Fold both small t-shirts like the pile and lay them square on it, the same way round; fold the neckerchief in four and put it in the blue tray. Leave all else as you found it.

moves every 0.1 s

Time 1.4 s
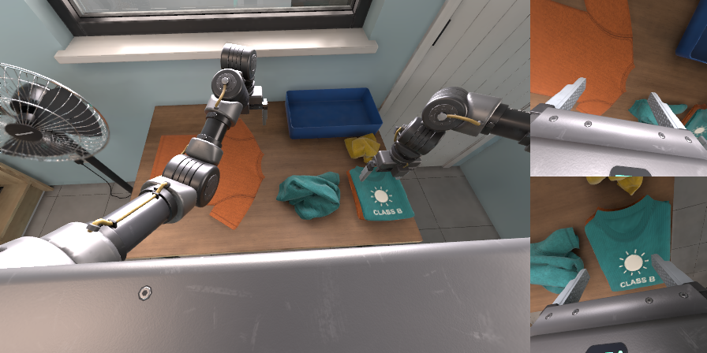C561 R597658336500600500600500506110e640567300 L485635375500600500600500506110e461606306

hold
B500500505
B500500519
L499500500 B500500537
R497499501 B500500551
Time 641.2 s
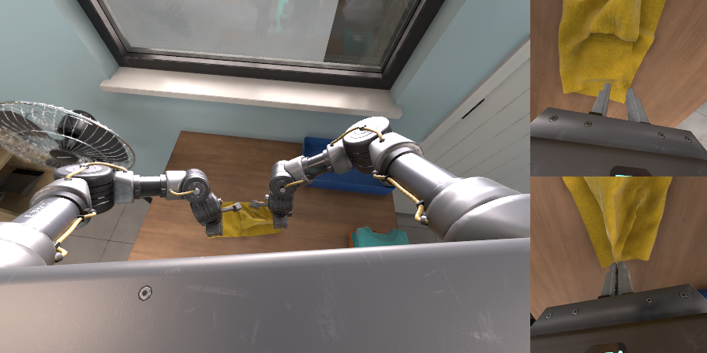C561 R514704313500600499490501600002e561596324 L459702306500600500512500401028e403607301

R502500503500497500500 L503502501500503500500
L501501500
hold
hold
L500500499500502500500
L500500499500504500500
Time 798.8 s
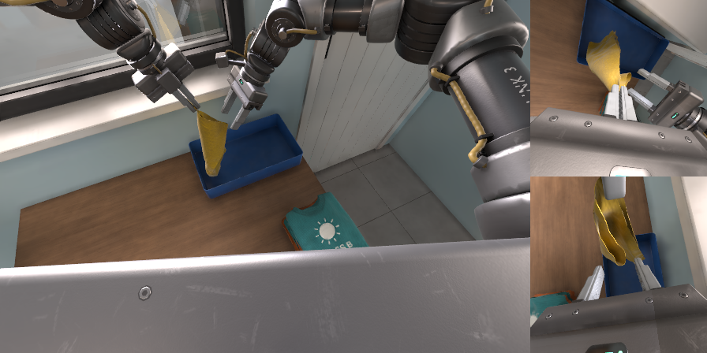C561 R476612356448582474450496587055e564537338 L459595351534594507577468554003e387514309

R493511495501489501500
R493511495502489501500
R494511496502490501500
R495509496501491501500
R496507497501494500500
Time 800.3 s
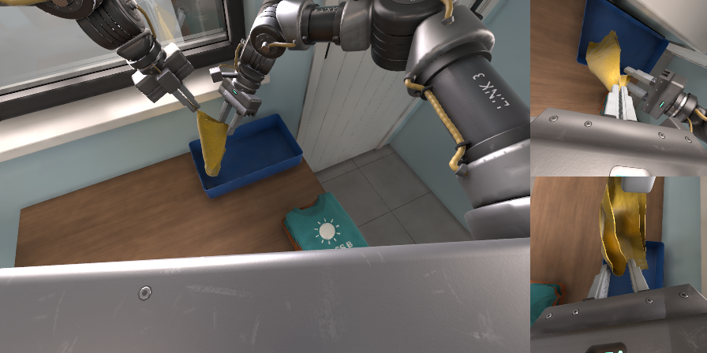C561 R472618354453582467435492575026e554540337 L458595351534594507577468554003e387514309

hold
hold
hold
R501500499500500500490
hold
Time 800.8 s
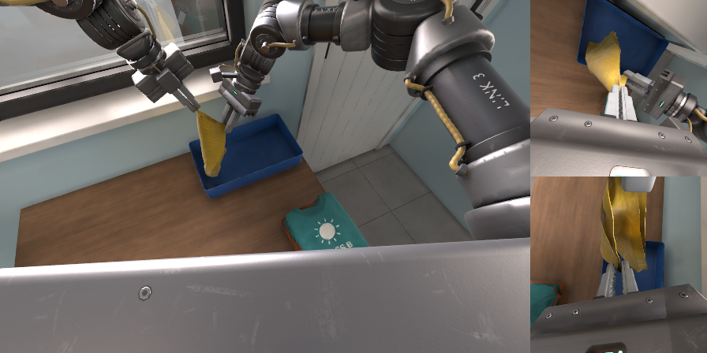C561 R472618354453582467435492575013e554540337 L458595351534594507577468554003e387514309

hold
hold
R500499500500500500494
R500499500500500500494
R500500500500500500495
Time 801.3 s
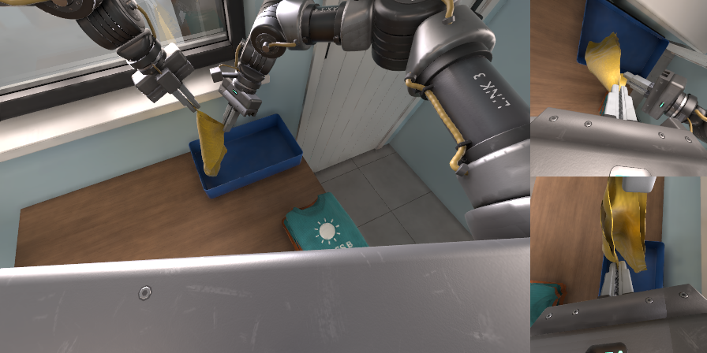C561 R472618354453582467435492575002e554540337 L458595351534594507577468554003e387514309

R500500500
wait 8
L500500500500499500500
R501499500 L501500500500498500500
R502498501501501499500 L501500499500497500500
R504497502501502499500 L501500499500495500500
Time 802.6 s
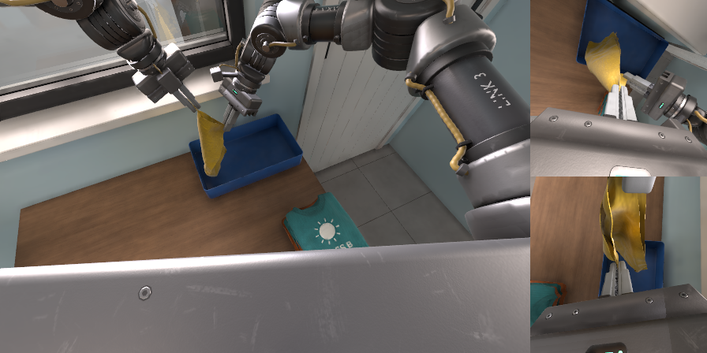C561 R473618354453582468435492576002e554539337 L459595351534594508576468556003e387514309

R505496502501503498500 L502500499499493500500
R507495502502504498500 L503500500499491500500
R508494503502504497500 L503500500499489500500
R508493503502504497500 L503500500498488500500
R508493503503504497500 L503501499498488500500
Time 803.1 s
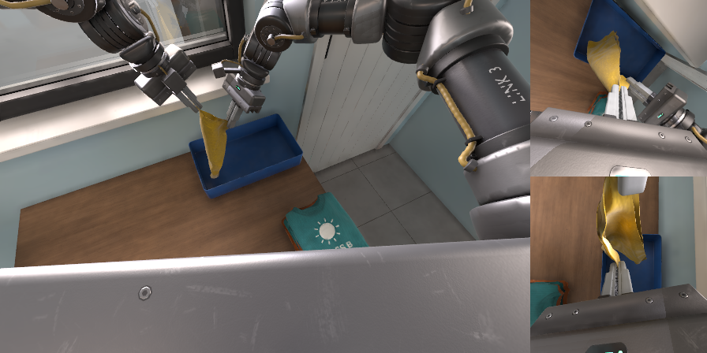C561 R476615356454585473440493579002e558536337 L460595351532594512566469569003e387514309

R508493503503504497500 L503501499499487500500
R508493504502505497500 L503501499499487500500
R508493503502505497500 L503500500499487500500
R508492503503505497500 L503501500498488500500
R508492503503504497500 L504501500498488500500
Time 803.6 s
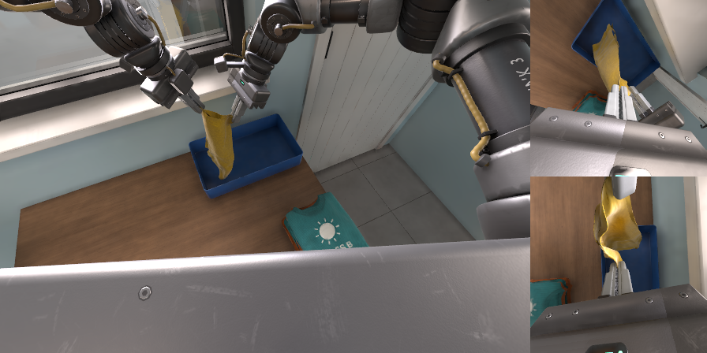C561 R480611357457588481446492584002e562532337 L461596351529594516549471582003e389515310

R508492504502504497500 L504501500498488500500
R507493503502504497500 L503500499499487500500
R507492503503504497500 L503501500499487499500e505496502
R507492503503504497500 L503501499498487499500
R508491503503504497500 L504501499498488499500
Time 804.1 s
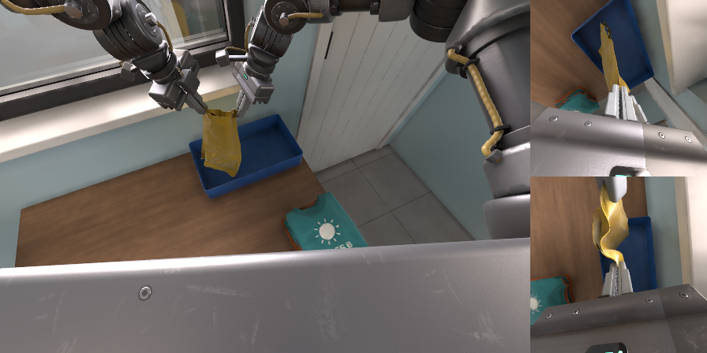C561 R484608359460591488451490587002e564528336 L463597351526595520529473592003e392514312

R508492503503503497500 L504501499498488499500
R508491503502503497500 L504501500498488499500
R507491503502503496500 L503501500498487499500
R507491502503504496500 L503501500498487499500
R507491502503504496500 L503500500499488499500
